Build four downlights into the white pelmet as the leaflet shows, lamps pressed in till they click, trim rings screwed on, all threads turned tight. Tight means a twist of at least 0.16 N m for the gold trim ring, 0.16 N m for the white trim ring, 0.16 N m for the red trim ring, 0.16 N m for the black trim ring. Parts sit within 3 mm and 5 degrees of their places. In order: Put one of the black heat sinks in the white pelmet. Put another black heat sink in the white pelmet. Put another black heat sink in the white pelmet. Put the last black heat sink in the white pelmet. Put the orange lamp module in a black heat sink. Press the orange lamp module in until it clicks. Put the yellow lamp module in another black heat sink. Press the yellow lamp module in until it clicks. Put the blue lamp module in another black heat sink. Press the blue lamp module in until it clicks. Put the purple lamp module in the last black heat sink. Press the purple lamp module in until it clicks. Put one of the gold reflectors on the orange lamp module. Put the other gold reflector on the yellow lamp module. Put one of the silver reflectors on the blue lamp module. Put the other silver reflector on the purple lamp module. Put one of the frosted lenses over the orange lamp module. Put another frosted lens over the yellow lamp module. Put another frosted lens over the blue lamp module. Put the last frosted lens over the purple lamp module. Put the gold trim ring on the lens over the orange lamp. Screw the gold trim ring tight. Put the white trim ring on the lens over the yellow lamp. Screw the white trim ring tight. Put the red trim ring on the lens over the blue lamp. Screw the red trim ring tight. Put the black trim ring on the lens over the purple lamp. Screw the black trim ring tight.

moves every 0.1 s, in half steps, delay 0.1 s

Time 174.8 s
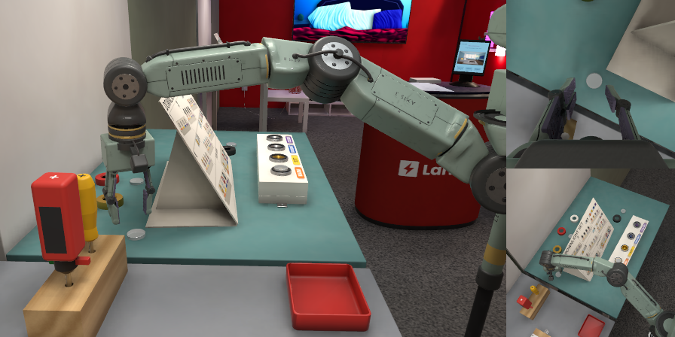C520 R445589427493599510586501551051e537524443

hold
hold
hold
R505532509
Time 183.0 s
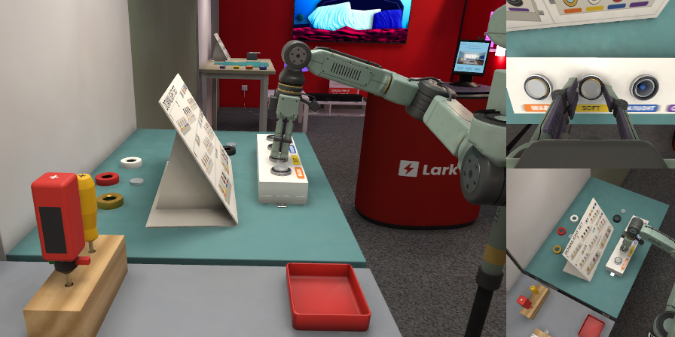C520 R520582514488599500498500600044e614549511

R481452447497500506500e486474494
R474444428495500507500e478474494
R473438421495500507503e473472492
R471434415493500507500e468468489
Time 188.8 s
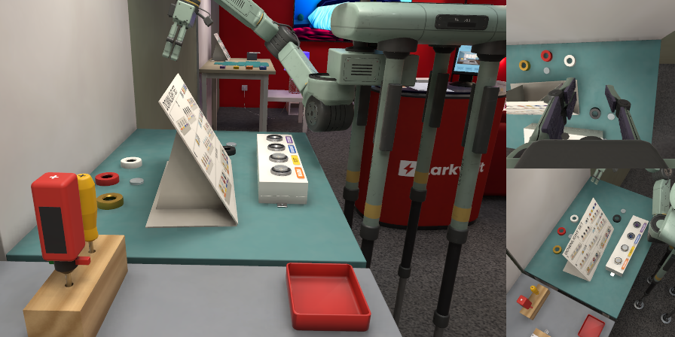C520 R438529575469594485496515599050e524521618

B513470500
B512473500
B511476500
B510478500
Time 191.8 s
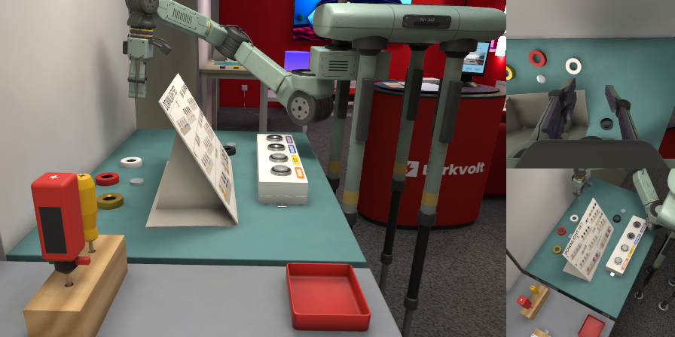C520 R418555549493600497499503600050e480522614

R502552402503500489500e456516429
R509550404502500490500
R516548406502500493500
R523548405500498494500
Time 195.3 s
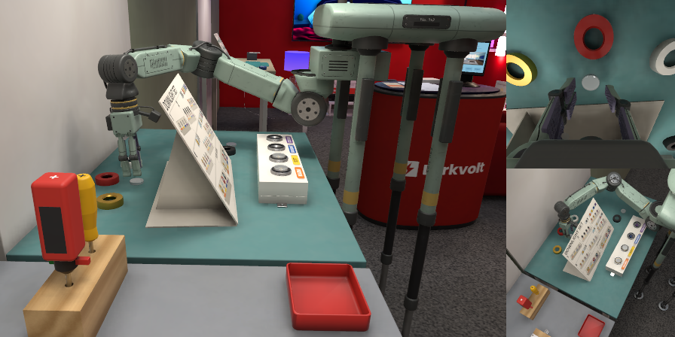C520 R426594499509600500498500600050e462533580

Re509476495
Re517454489
Re523444484
Re523448481
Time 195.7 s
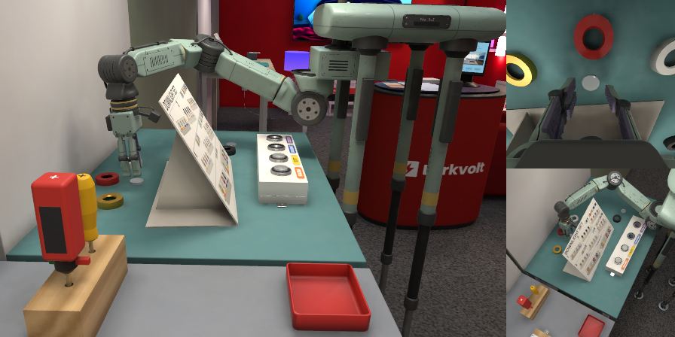C520 R426594499509600500498500600050e464529579

Re525452480
hold
hold
hold
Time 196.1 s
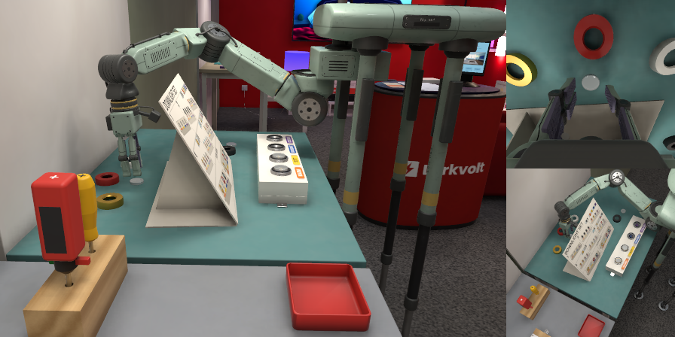C520 R426594499509600500498500600050e468520575

R500522500
R500542500e483532511
R500538500
hold
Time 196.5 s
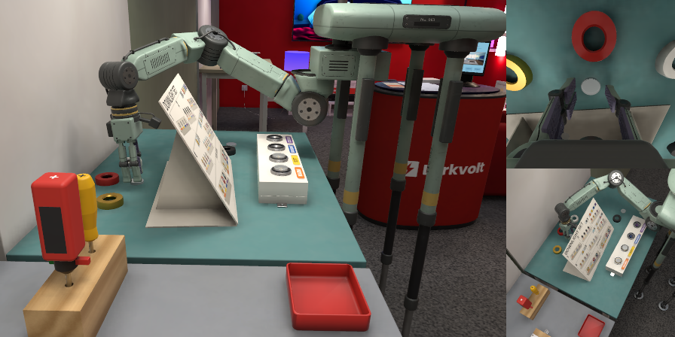C520 R426599499509600500498500600050e466522576

hold
hold
hold
Re507486496
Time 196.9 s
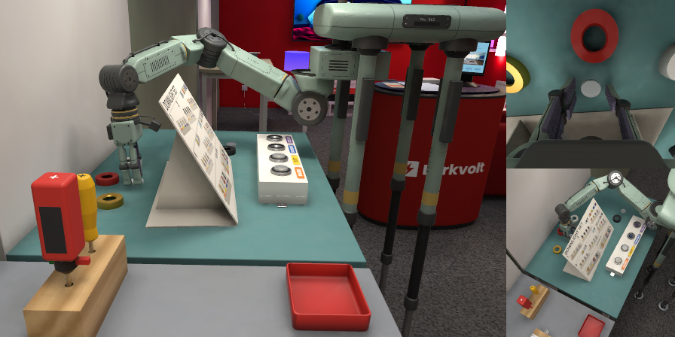C520 R426599499509600500498500600050e466524576

Re513474488
Re516470485
hold
hold
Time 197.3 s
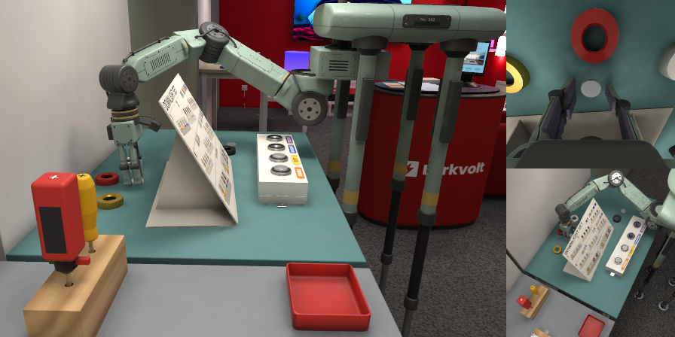C520 R426599499509600500498500600050e468520574

hold
R500504503
R500508503e495510507
hold
hold
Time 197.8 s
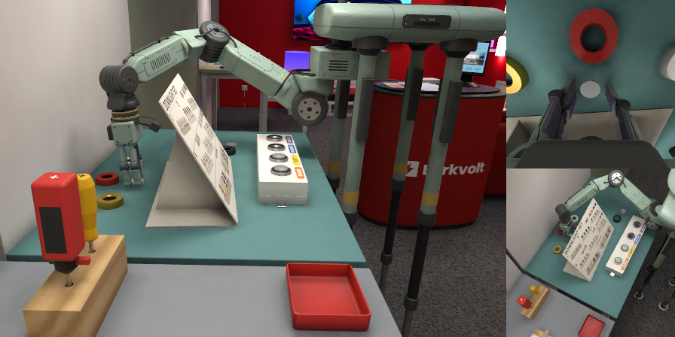C520 R426600500509600500498500600050e468520575

hold
R501500499500502500479e496506504
Re494510505
R499500499
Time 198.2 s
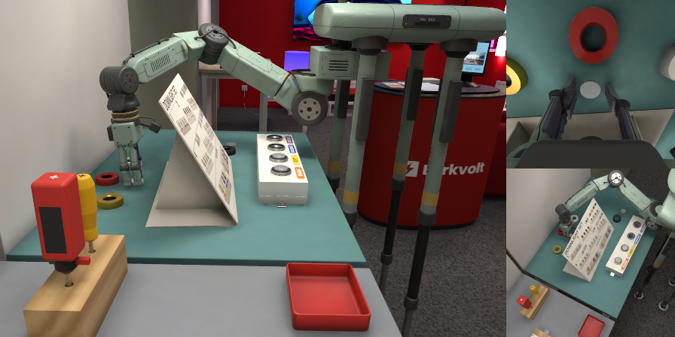C520 R426600500509600500499500600047e467521575

hold
hold
hold
R501500501500500500493
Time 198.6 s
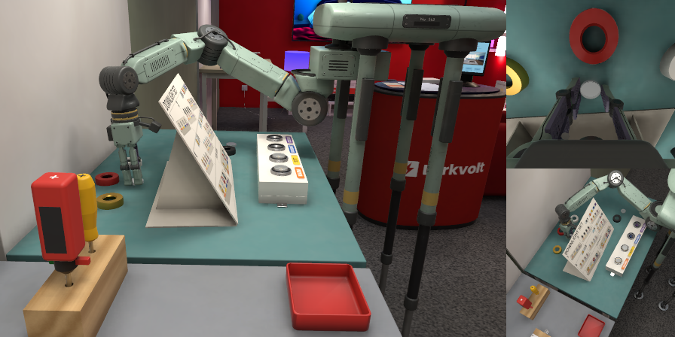C520 R426600499509600500499500600034e467522575

R501500501500500500504
R500500500
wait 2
R500482503e500504511
R497464511499500501500e499508523
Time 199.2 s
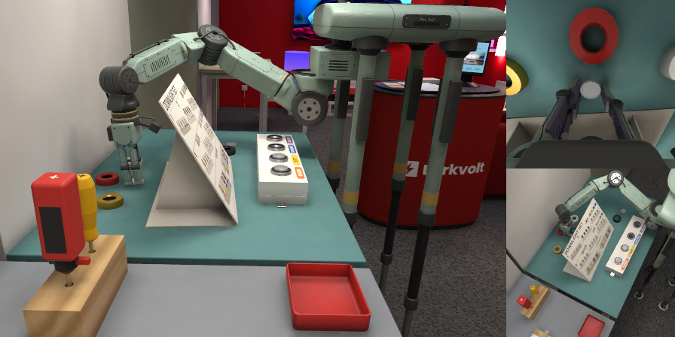C520 R426600499509600500499500600034e467522575

R492456535498500504500e501510545
R485460563501500507500e503514565
R481466586500500508500e504524586
R482472601500500508500e508538599
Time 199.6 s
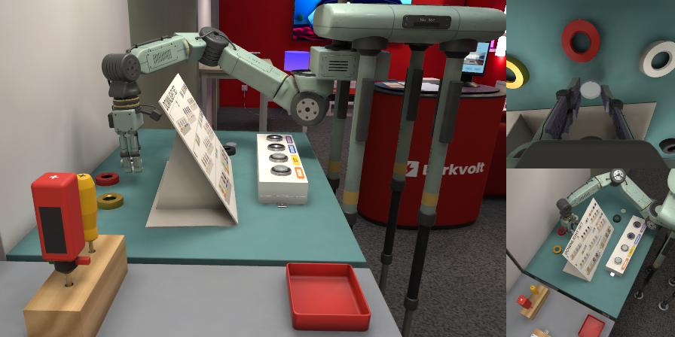C520 R425592506506600500498500600034e467524584

R486484611501500507500e509554604
R490498616e516556600
R499508616501500501500e529532590
R507512613e544512585
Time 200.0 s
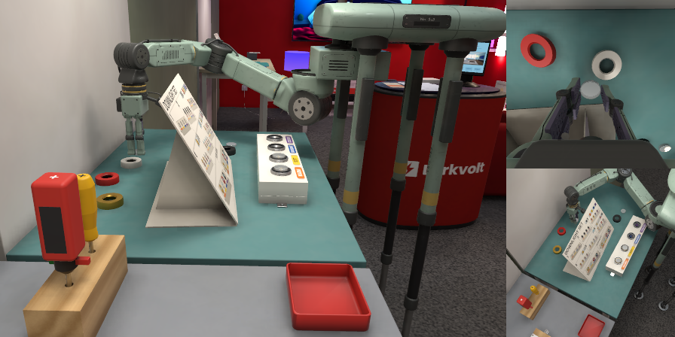C520 R422588526500600499498501600034e469533606

R519510611e552508585
R530506606e559504581
R547498601e569498580
R566488592e578494578
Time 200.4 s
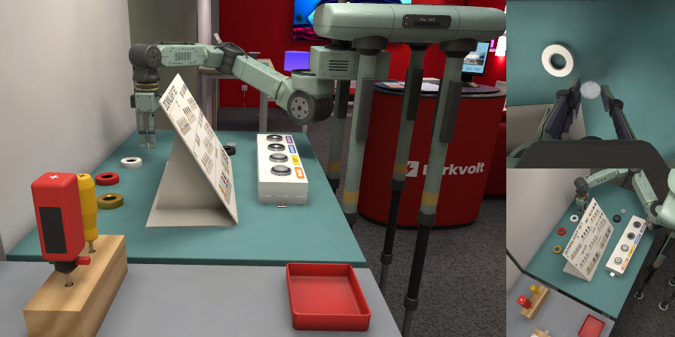C520 R425591552499600499498501600034e480536624

R582478579e582492571
R591474566e587486561
R597470552
R599468542
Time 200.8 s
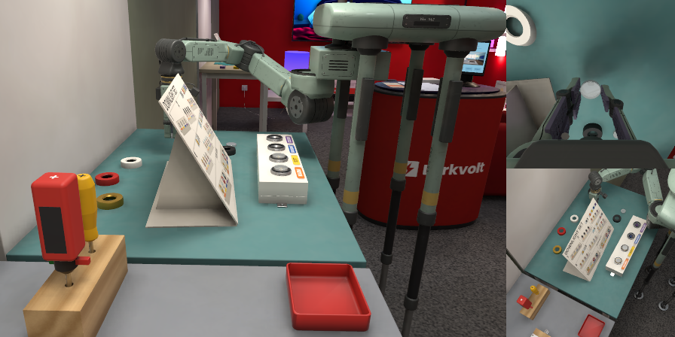C520 R440587569499600499498501600034e497534639

R585472533
R568478524
R546486514e538494514
R529490508e525492507
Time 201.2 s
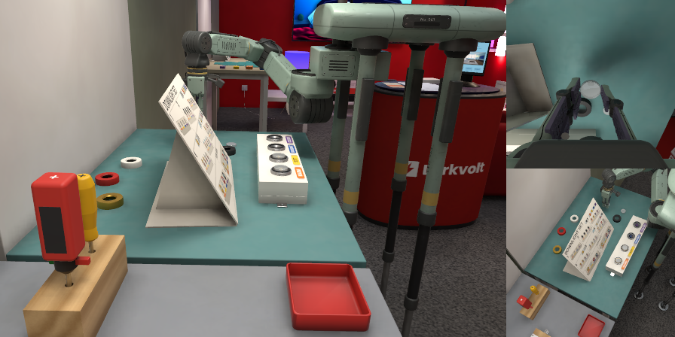C520 R458581576499600500498500600034e513533648

R514494503
hold
hold
hold
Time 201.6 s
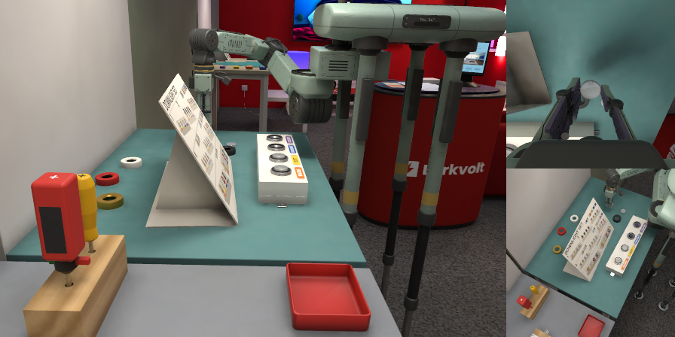C520 R462580578500600500498500600034e516532649

B498502500
B491508500
B482516500
B473524500
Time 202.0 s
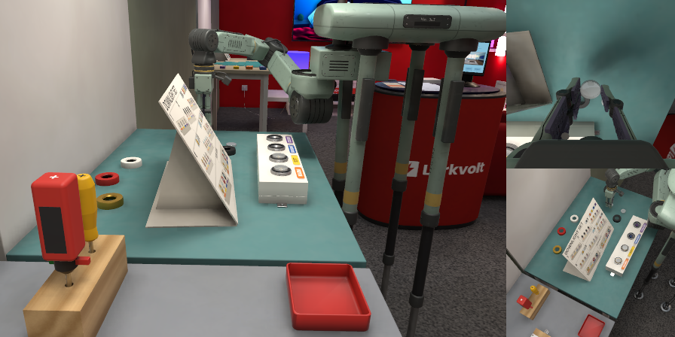C520 R463580577500600499498501600034e517532648

B465531500
B460536500
B456539500
B455539500
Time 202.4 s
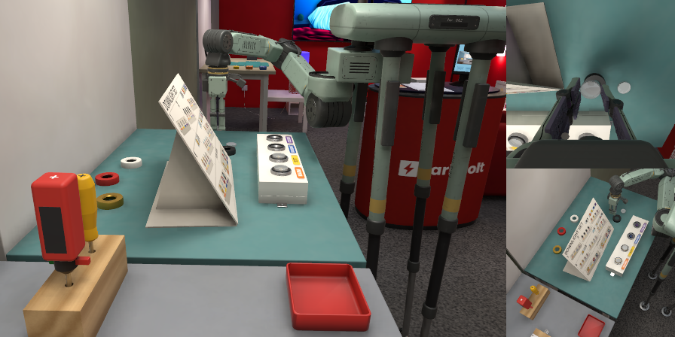C520 R476580565500600500498500600034e531532636

B455539500
B459536500
B465531500
B473524500
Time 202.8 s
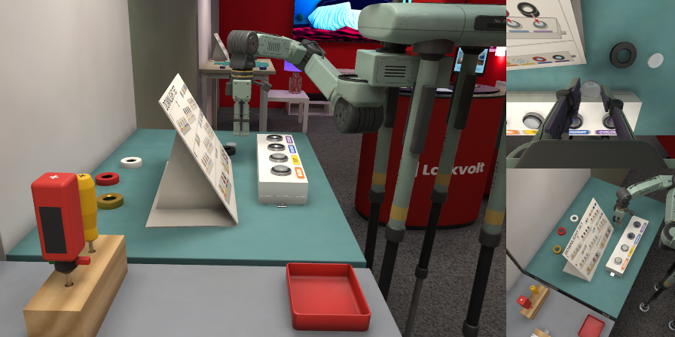C520 R495580549500600500498500600034e549532620

B482516500
B492507500
hold
hold
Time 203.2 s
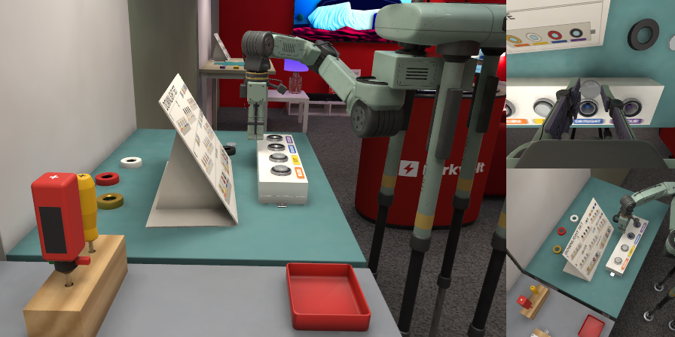C520 R504580541500600500498500600034e558532613

R517500498499500496500 B500500500
R538498494502500493500
R553498495502500490500
R555500495500498489500
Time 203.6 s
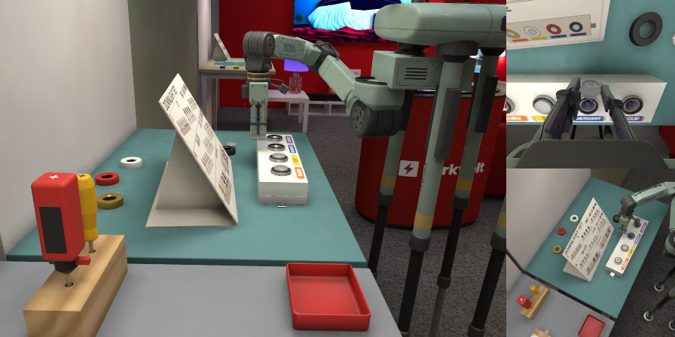C520 R507580541502600500498500600034e559532613

R543500496499500490500
R524500497499500493500
R509500497
R503500500
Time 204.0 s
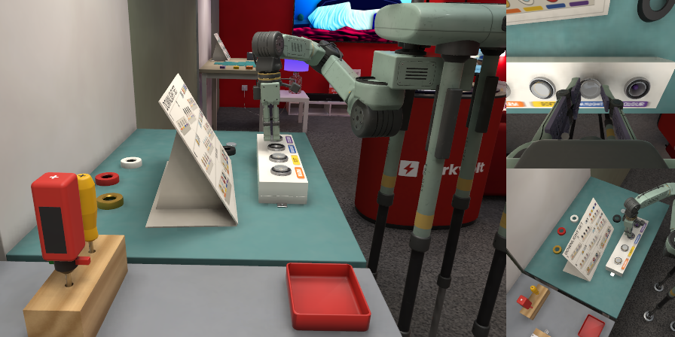C520 R516579540508600500498500600034e561532614

hold
hold
hold
R507508499e506496500
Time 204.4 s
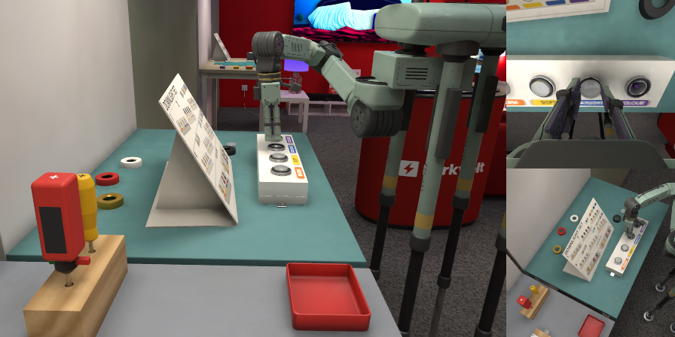C520 R516579540509600500498500600034e561533614

R513516499
R514520501
R510520499
R506516500
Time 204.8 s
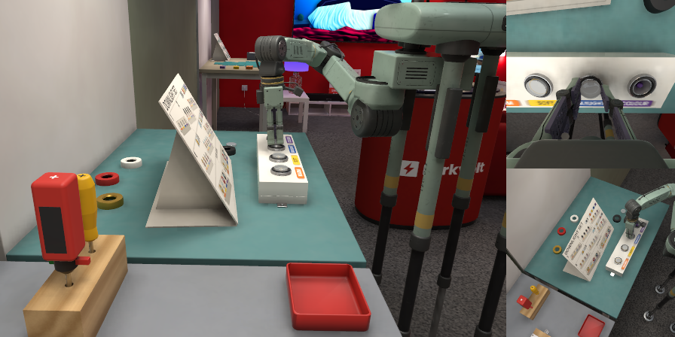C520 R518583540509600500498500600034e563533615

hold
R500504500
hold
hold
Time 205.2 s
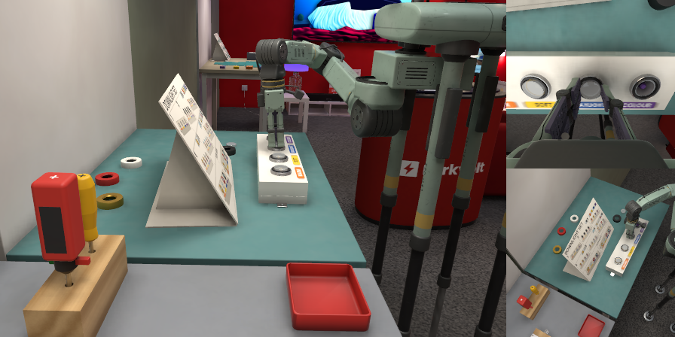C520 R519584540509600500498500600034e563534615

hold
R500500500500500500510
hold
hold
hold
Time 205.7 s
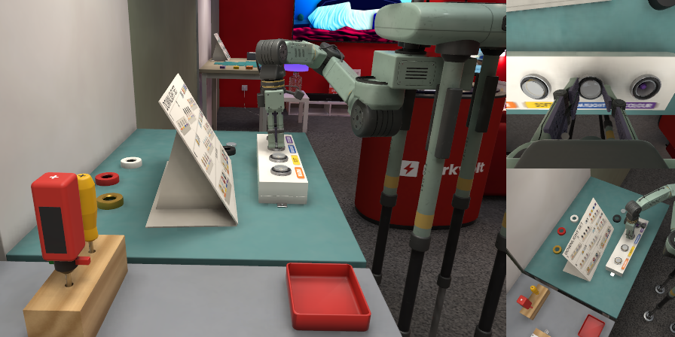C520 R519584540509600500498500600044e563534615

hold
hold
R495486507501500501500
R488474517500500503500
R476474536500500506500
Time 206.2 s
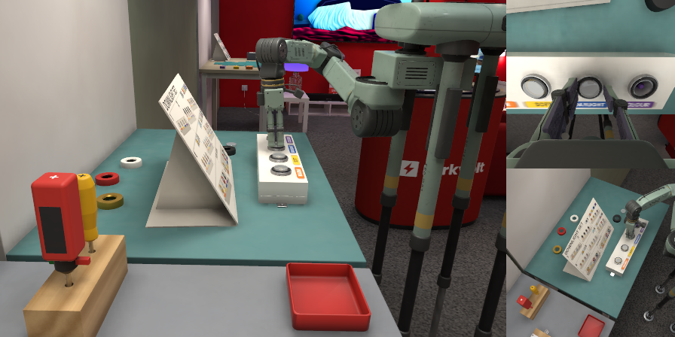C520 R518583541508600500498500600044e563534615

R461482552500500508503
R451488570501500510500e528518512
R445494579501500510505e526518511
R442504584501500507500e519524512
